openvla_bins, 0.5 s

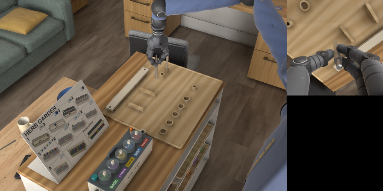R 75 -190 1943, 0 73 68, -96 18 -19, 2, tips 0 -13 177, 15 12 178, -15 11 178. Base. Camera 1407, 0 -73 -68

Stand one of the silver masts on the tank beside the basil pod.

96 179 55 128 128 128 0 128 129 128 128 128 128 128 128 128 128 128 128
